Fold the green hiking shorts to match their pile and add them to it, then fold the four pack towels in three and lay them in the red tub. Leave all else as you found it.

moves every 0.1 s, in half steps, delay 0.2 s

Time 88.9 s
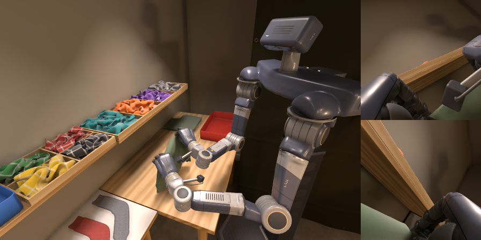C527 R487635465458544579479410539000t515539624i522553626m504555626r487547622l472549610e569653468 L471636415462548579521588457000t516463624i522451625m505454626r487453622l472451609e568644349

hold
hold
L502496498
hold
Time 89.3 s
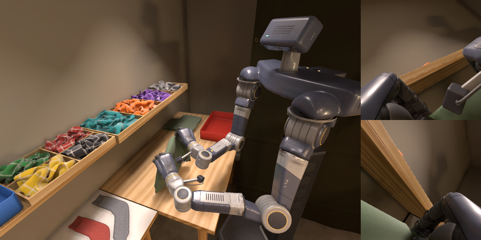C527 R487635465458544580480410538000t515539624i522553626m504555626r487547622l472549610e569653468 L471636415462547579520588458000t516463624i522451625m505454626r487453622l472451609e568644349

hold
hold
hold
hold
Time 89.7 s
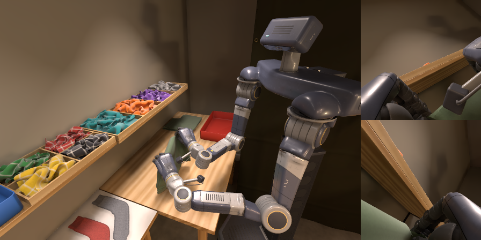C527 R487635465458544580480410538000t515539624i522553626m504555626r487547622l472549610e569653468 L472636415462547579520588458000t516463624i522451625m505454626r487453622l472451609e568644349

hold
hold
hold
hold
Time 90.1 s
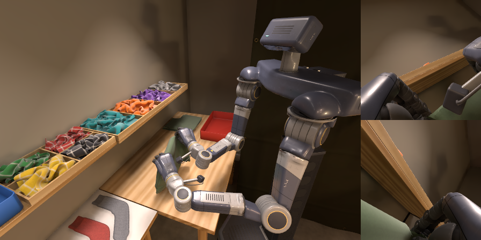C527 R487635465458544580480410538000t515539624i522553626m504555626r487547622l472549610e569653468 L472636415462547579520588458000t516463624i522451625m505454626r487453622l472451609e568644349

hold
hold
hold
hold
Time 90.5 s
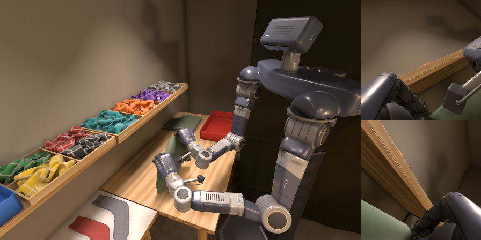C527 R487635465458544580480410538000t515539624i522553626m504555626r487547622l472549610e569653468 L472636415462547579520588458000t516463624i522451625m505454626r487453622l472451609e568644349

hold
hold
hold
hold
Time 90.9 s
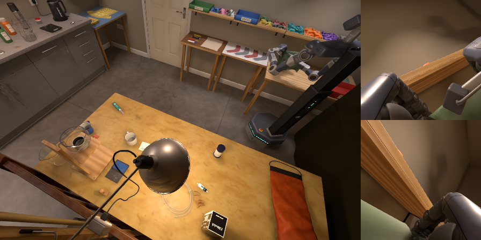C553 R884716680580544541539410520000t515539624i522553626m504555626r487547622l472549610e888733599 L834716696580547538457588480000t516463624i522451625m505454626r487453622l472451609e769725600

hold
hold
hold
hold
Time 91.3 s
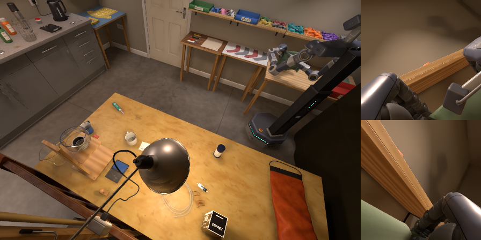C553 R884716680580544541539410520000t515539624i522553626m504555626r487547622l472549610e888733599 L834716696580547538457588480000t516463624i522451625m505454626r487453622l472451609e769725600

hold
hold
hold
hold
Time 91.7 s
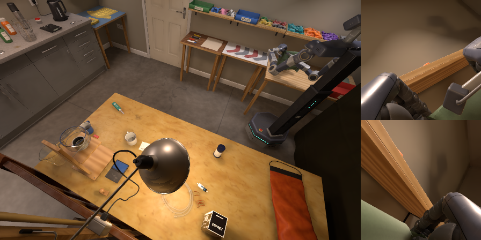C553 R884716680580544541539410520000t515539624i522553626m504555626r487547622l472549610e888733599 L834716696580547538457588480000t516463624i522451625m505454626r487453622l472451609e769725600

hold
hold
hold
hold
hold
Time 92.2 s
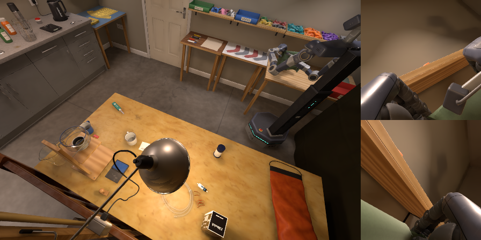C553 R884716680580544541539410520000t515539624i522553626m504555626r487547622l472549610e888733599 L834716696580547538457588480000t516463624i522451625m505454626r487453622l472451609e769725600

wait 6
B500500499
B504498492
B510494480
B517490468
B523486456
B528483446
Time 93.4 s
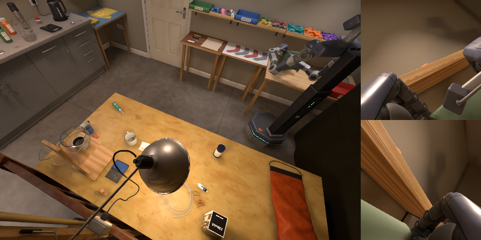C553 R890715681582543538539410518000t515539624i522553626m504555626r487547622l472549610e892733601 L841715699581547535457589482000t516463624i522451625m505453626r487453622l472451609e773725609

B531481437
B534479431
B536477428
B537476427
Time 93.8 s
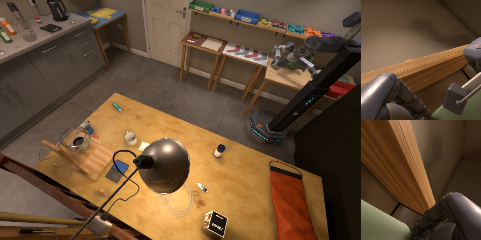C553 R919716686587544523542410511000t515539624i522553626m504555626r487547622l472549610e907733607 L874716713586547520454588490000t516463624i522451625m505454626r487453622l472451609e792725637

B536477428
B534478431
B531480437
B527483445
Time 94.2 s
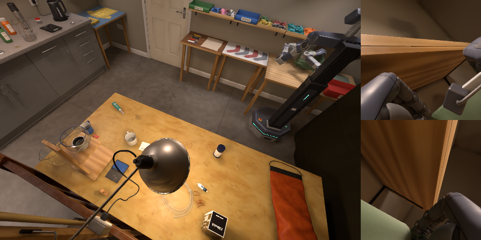C553 R956716685590544503544410502000t514539624i522553626m504555626r487547622l472549610e926733609 L918716720588547500453588500000t516463624i522451625m505453626r487453622l472451609e821725664

B522486455
B517490467
B511494479
hold
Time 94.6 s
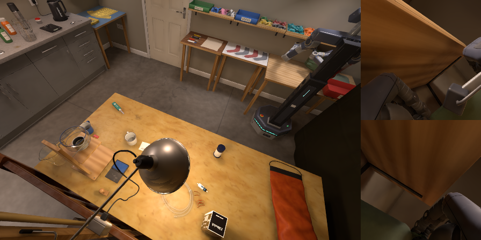C553 R982716677589544488543410495000t514539624i522553626m504555626r487547622l472549610e939733608 L950716719587547486454588508000t516463624i522451625m505453626r487453622l472451609e842725678

hold
hold
hold
hold
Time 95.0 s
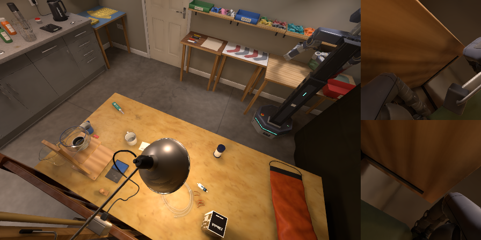C553 R985715676589543486543410494000t514539624i522553626m504555626r487547622l472549610e940733608 L954716718587547484454588509000t516463624i522451625m505453626r487453622l472451609e844725679

hold
hold
hold
hold
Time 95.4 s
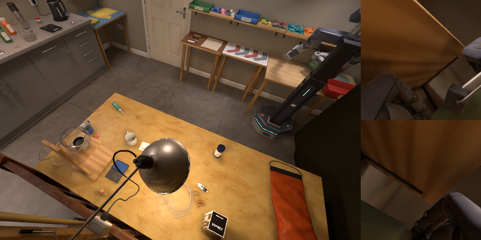C553 R985716676589543486543410494000t514539624i522553626m504555626r487547622l472549610e940733608 L954716719587547484454588509000t516463624i522451625m505453626r487453622l472451609e844725679

R498498498500500500500 L498498498
R500500498
hold
hold
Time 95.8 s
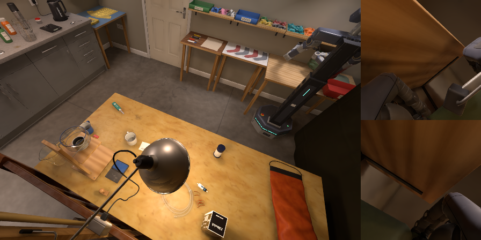C553 R984715676589543486543410494000t514539624i522553626m504555626r487547622l472549610e940733609 L954716719587547484454588509000t516463624i522451625m505453626r487453622l472451609e844725679

hold
hold
hold
hold
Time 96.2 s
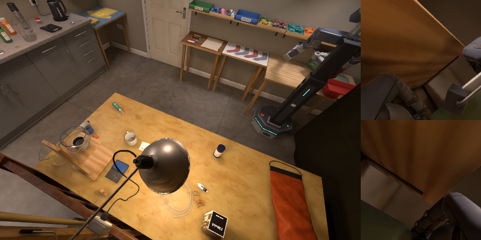C553 R985716676589543486543410494000t514539624i522553626m504555626r487547622l472549610e940733609 L954716719587547484454588509000t516463624i522451625m505453626r487453622l472451609e844725679

hold
hold
hold
hold
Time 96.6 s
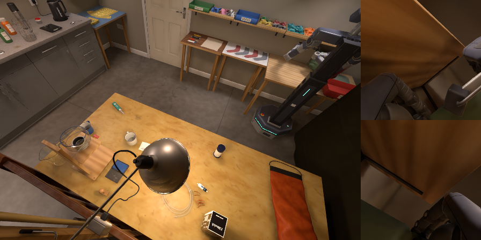C553 R985716676589543486543410494000t514539624i522553626m504555626r487547622l472549610e940733609 L954716719587547484454588509000t516463624i522451625m505453626r487453622l472451609e844725679

hold
hold
hold
hold
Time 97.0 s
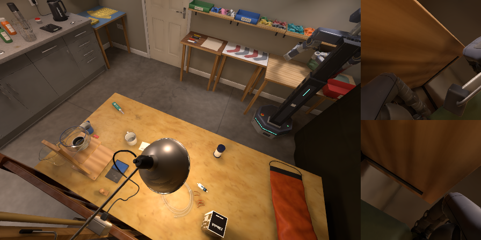C553 R985716676589543486543410494000t514539624i522553626m504555626r487547622l472549610e940733609 L954716719587547484454588509000t516463624i522451625m505453626r487453622l472451609e844725679

hold
hold
hold
hold
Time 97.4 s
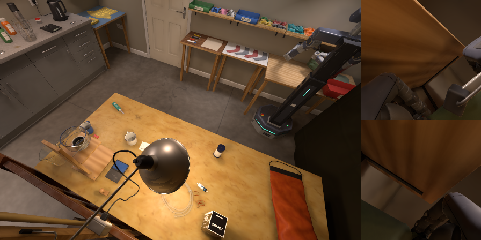C553 R985716676589543486543410494000t514539624i522553626m504555626r487547622l472549610e940733609 L954716719587547484454588509000t516463624i522451625m505453626r487453622l472451609e844725679

hold
hold
hold
hold
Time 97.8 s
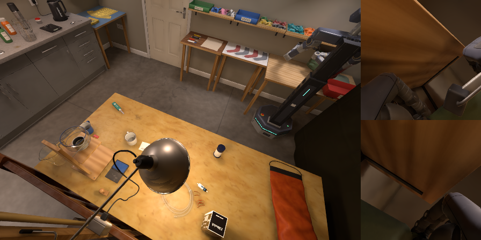C553 R985716676589543486543410494000t514539624i522553626m504555626r487547622l472549610e940733609 L954716719587547484454588509000t516463624i522451625m505453626r487453622l472451609e844725679

hold
hold
hold
hold
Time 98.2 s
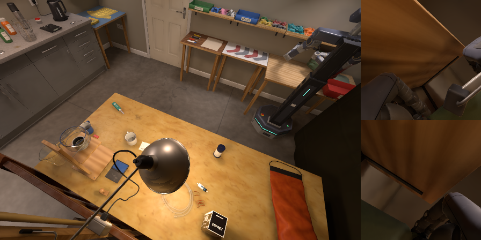C553 R985716676589543486543410494000t514539624i522553626m504555626r487547622l472549610e940733609 L954716719587547484454588509000t516463624i522451625m505453626r487453622l472451609e844725679

hold
hold
hold
hold
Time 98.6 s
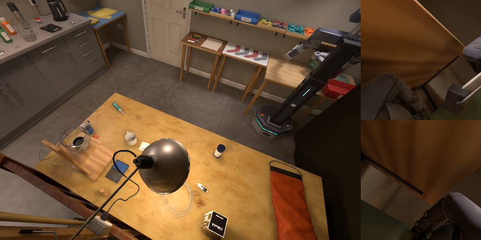C553 R985716676589543486543410494000t514539624i522553626m504555626r487547622l472549610e940733609 L954716719587547484454588509000t516463624i522451625m505453626r487453622l472451609e844725679

hold
R506498499500496500500 L500498496500496500500
R510498501500492500500 L502498494500492502500
R516500503502488500500 L505498490500488502500
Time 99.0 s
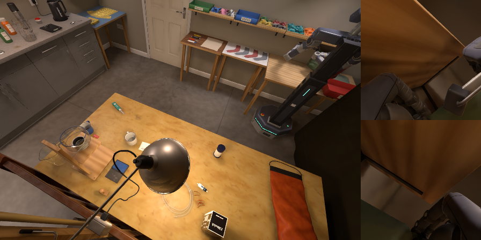C553 R985716677589543487543410494000t514539624i522553626m504555626r487547622l472549610e940733608 L954716719587547484454588509000t516463624i522451625m505453626r487453622l472451609e844725678

R522500506502484502500 L505498488500484502500
R524500506500480502500 L509498487500482504500
R526500506500480500500 L511496487500480504500
R528498506502480500500 L513498485500478502500
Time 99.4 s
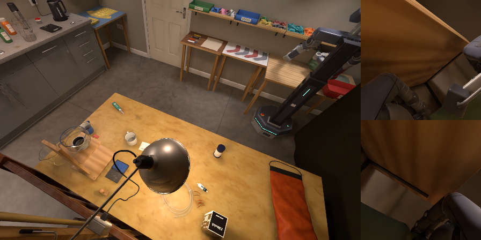C553 R988716679590544496544410499000t514539624i522553626m504555626r487547622l472549610e941734603 L955716718587548493452588503000t516463624i522451625m505453626r487453622l472451609e843728673

R530498507502478500500 L515498485500480502500
R532500505500478500500 L517498483500480502500
R532498505500480500500 L517498483500478502500
R534498503502480500500 L520498482500480502500e497504488
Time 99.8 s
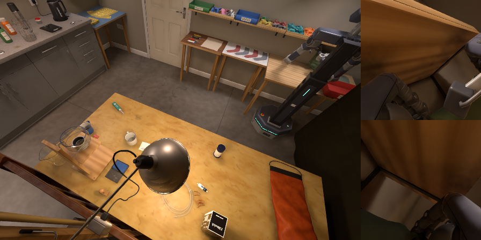C553 R995716681589544510544410506000t514539624i522553626m504555626r487547622l472549610e942736596 L959716716586550507450586495000t516463624i522451625m505453626r487453622l472451609e843731666

R536498503500478500500 L520498482500480504500e496500496
R536498503500478500500 L521498484500478504500e500502498
R536498501502480500500 L524496482500480502500e513506489
R536498499502480498500 L524494480500482500500e529512470
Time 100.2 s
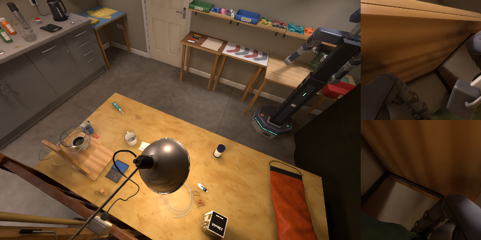C553 R999716683586545524543411513000t514539624i522553626m504555626r487547622l472549610e941736590 L963716713583553520449585486000t516463624i522451625m505453626r487453622l472451609e843732664

R534498499500482498500 L522494482500482502500e540514453
R532498499500484500500 L519496484500482502500
R528498498500484500500 L519500486500484502500
R528498498500484500500 L517502485500484502500
